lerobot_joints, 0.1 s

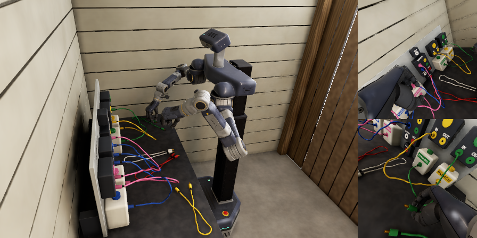R joints 82 77 -108 120 64 -45 27, 392 -203 95, -11 15 -98, 93 36 -4, 8, tips 15 35 124, 24 59 126, 7 58 125, -10 43 56, -22 42 51. L joints 79 76 -36 100 101 -98 -4, 406 341 387, 12 -25 -96, -88 43 -22, 12, tips 15 -28 124, 16 -66 125, 6 -44 75, -10 -40 66, -21 -39 59. Torso joints 600. Base. Camera 621 1329 1014, -22 -83 -51, -97 25 2
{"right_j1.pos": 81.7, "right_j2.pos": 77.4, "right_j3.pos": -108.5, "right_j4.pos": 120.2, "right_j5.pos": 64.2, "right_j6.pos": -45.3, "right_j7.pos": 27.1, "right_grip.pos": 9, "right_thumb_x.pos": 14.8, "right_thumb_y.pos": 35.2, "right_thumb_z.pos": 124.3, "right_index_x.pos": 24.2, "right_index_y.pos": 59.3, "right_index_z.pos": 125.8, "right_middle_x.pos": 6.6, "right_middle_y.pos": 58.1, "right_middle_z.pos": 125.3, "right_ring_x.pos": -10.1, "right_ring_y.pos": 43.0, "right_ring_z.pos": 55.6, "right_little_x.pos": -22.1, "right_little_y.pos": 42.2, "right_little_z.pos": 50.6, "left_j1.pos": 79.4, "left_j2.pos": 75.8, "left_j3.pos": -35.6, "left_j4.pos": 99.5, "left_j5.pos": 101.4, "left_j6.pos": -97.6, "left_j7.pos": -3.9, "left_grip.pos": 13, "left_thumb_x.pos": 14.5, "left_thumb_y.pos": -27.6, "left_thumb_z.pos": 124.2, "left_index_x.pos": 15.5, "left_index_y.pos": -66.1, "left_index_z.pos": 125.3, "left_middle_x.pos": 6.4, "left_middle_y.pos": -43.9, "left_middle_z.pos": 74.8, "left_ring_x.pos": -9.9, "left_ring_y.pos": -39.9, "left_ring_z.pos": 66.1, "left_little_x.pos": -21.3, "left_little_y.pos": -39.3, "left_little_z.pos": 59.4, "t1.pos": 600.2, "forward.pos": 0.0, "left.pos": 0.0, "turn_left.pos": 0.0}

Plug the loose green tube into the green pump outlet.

{"right_j1.pos": 80.6, "right_j2.pos": 77.5, "right_j3.pos": -104.8, "right_j4.pos": 118.2, "right_j5.pos": 62.8, "right_j6.pos": -49.9, "right_j7.pos": 35.7, "right_grip.pos": 0, "right_thumb_x.pos": 17.8, "right_thumb_y.pos": 56.3, "right_thumb_z.pos": 116.4, "right_index_x.pos": 21.8, "right_index_y.pos": 47.5, "right_index_z.pos": 121.7, "right_middle_x.pos": 5.9, "right_middle_y.pos": 48.3, "right_middle_z.pos": 121.0, "right_ring_x.pos": -10.2, "right_ring_y.pos": 43.2, "right_ring_z.pos": 55.6, "right_little_x.pos": -21.4, "right_little_y.pos": 41.4, "right_little_z.pos": 51.0, "left_j1.pos": 79.4, "left_j2.pos": 75.8, "left_j3.pos": -35.6, "left_j4.pos": 99.5, "left_j5.pos": 101.4, "left_j6.pos": -97.6, "left_j7.pos": -3.9, "left_grip.pos": 13, "left_thumb_x.pos": 14.7, "left_thumb_y.pos": -28.0, "left_thumb_z.pos": 124.2, "left_index_x.pos": 15.4, "left_index_y.pos": -66.1, "left_index_z.pos": 125.3, "left_middle_x.pos": 6.3, "left_middle_y.pos": -43.9, "left_middle_z.pos": 74.7, "left_ring_x.pos": -10.0, "left_ring_y.pos": -39.9, "left_ring_z.pos": 65.5, "left_little_x.pos": -20.7, "left_little_y.pos": -39.3, "left_little_z.pos": 58.6, "t1.pos": 600.3, "forward.pos": 0.0, "left.pos": 0.1, "turn_left.pos": 0.0}
